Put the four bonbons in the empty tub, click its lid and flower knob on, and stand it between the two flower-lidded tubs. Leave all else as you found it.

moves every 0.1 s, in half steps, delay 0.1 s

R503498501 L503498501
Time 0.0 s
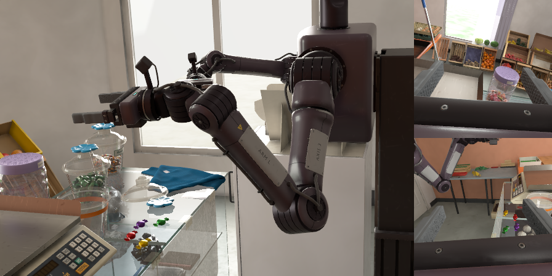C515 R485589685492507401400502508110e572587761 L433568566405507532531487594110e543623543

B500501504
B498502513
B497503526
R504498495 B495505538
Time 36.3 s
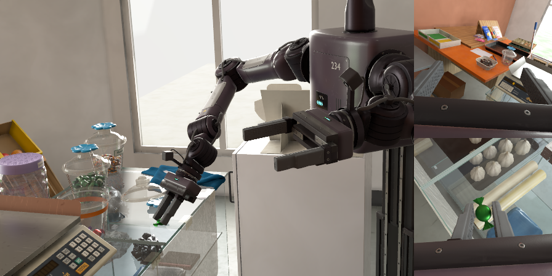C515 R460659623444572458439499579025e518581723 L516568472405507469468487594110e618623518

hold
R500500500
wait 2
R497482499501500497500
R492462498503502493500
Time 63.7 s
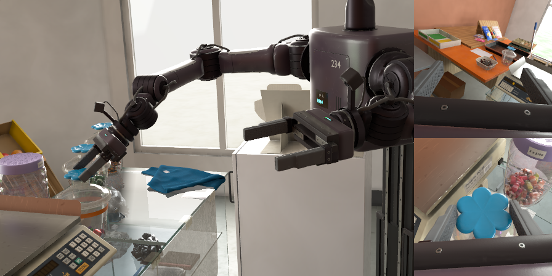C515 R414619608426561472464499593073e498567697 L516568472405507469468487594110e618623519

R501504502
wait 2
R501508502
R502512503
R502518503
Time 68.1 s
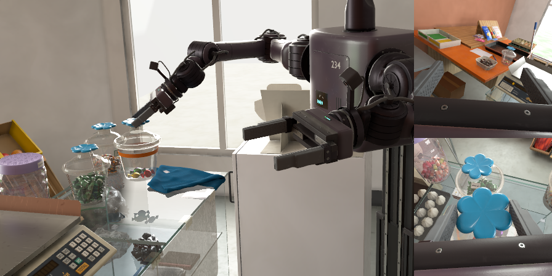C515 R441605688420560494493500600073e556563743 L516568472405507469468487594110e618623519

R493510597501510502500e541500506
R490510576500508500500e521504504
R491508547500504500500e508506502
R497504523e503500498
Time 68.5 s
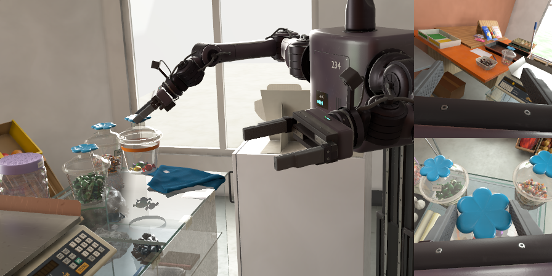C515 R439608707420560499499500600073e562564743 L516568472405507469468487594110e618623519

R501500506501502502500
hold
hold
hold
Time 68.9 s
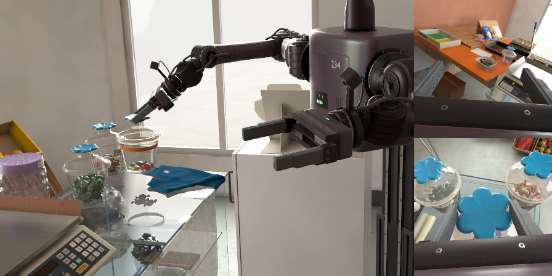C515 R439608709419559500500499600073e563563744 L516568472405507469468487594110e618623519

hold
hold
R503496498
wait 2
R504498500
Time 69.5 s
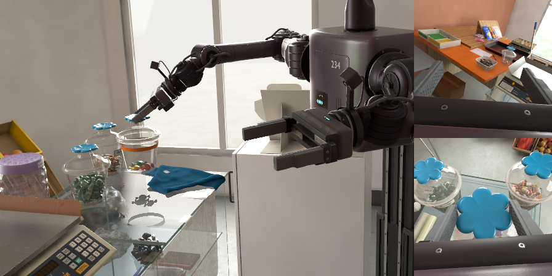C515 R439608708419559500500499600073e563563744 L516568472405507469468487594110e618623519

hold
R496502500
R483508499
R465518496
R449526496
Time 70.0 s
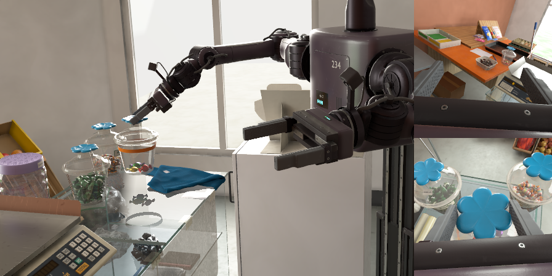C515 R435610708419559500500499600073e558563743 L516568472405507469468487594110e618623519

R447528497
R452526498498500501500
R465522500
R478518502500500500500
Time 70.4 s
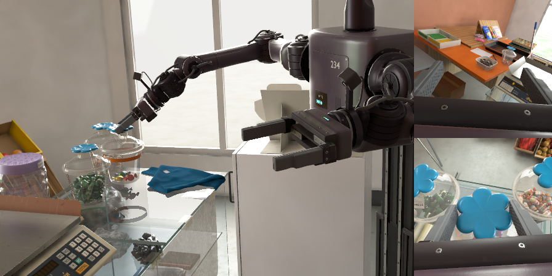C515 R423617708419559499500500600073e548563741 L516568472405507469468487594110e618623519

R487514501
R496510500
hold
hold
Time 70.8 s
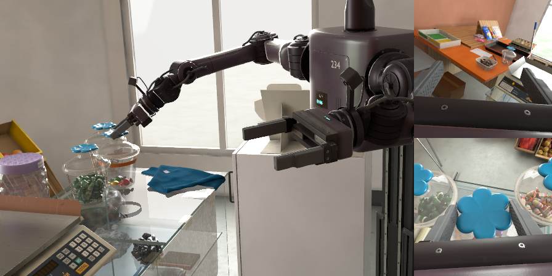C515 R421620708419559500500500600073e545564740 L516568472405507469468487594110e618623519

hold
hold
R503500501500500500521
hold
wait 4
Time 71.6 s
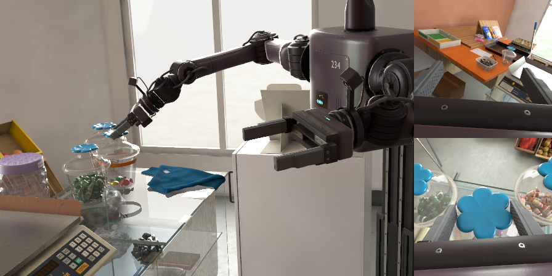C515 R421620708420559500500500600090e545564740 L516568472405507469468487594110e618623519

R503496498
R506486499
R510474497
R506466482500502500500
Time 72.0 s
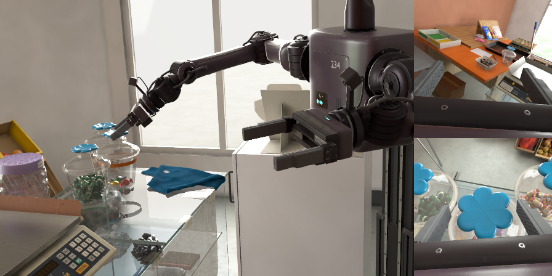C515 R422618708420559500500500600094e546563741 L516568472405507469468487594110e618623519

R495462465500506500500
R484472447500508500500
R476484433500510500500
R472490426500512500500
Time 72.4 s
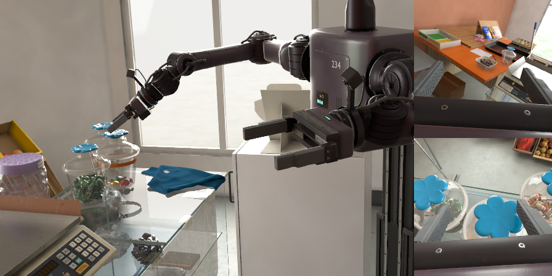C515 R420612699420559503504500600094e537564737 L516568472405507469468487594110e618623519

R472492426501512502500
R472494423501512502500
R474496427500512500500e421494447
R481496441500508500500
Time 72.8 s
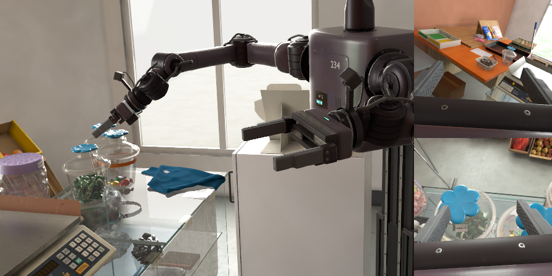C515 R413611682420559511513500599094e521564728 L516568472405507469468487594110e618623519

R489496462499506503500
R497500483
R502498496500500500500
hold
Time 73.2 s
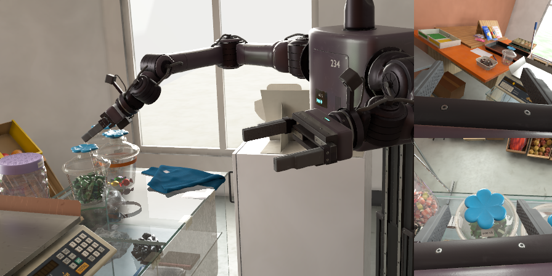C515 R410611675420558514517500598094e516563724 L516568472405507469468487594110e618623519

hold
hold
hold
R494506501
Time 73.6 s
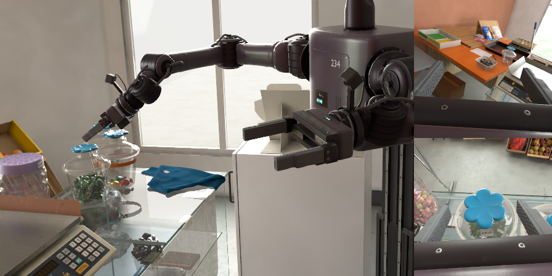C515 R410611675420559514517500599094e516563724 L516568472405507469468487594110e618623519

R484514505
R475524506
R471530506
R480532505
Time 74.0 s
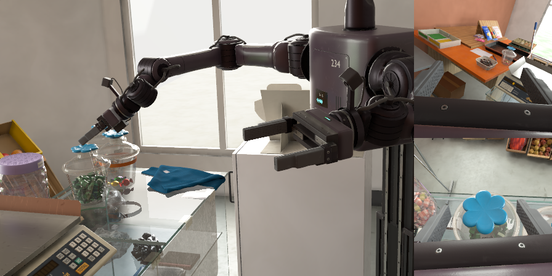C515 R405615676420559514517500599094e514565722 L516568472405507469468487594110e618623519

R492532502
R501522502
R504512502
R503504501
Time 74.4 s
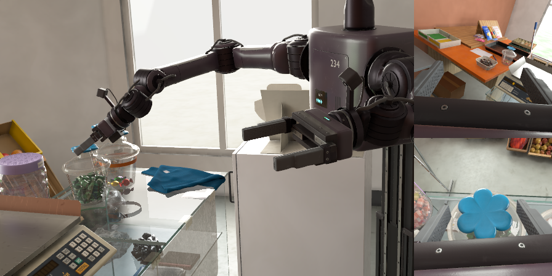C515 R403621676420559514517500599094e513566721 L516568472405507469468487594110e618623519

hold
hold
R503500501500500500473
hold
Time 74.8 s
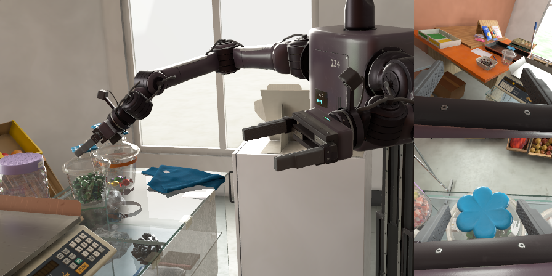C515 R403622676420559514517500599094e513566721 L516568472405507469468487594110e618623519

hold
hold
hold
hold
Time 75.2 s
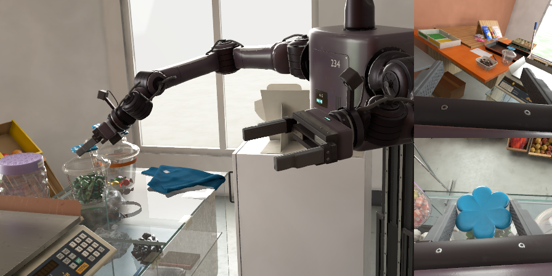C515 R403622676420559513517500599073e513566721 L516568472405507469468487594110e618623519

hold
R501498502500500500492
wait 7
R503496501
R502494499
R502492499
R502490496
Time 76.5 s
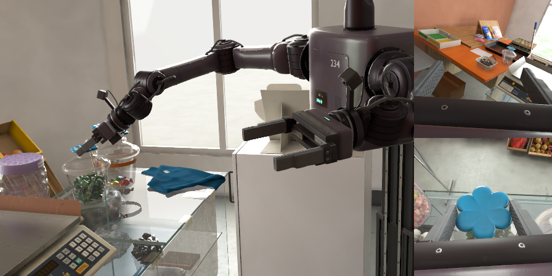C515 R403622676420559514517500599073e513566721 L516568472405507469468487594110e618623519

R503490493
R503492489
R503494489
R503494489
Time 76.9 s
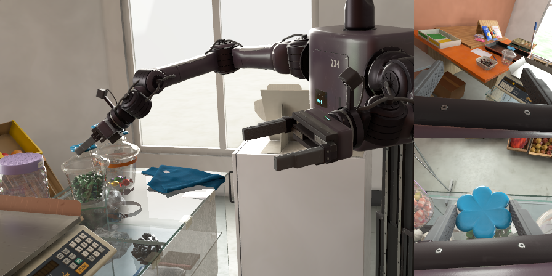C515 R403621674420559514517500599073e512566720 L516568472405507469468487594110e618623519

R504496491
R502496492
R502498492
R503498489
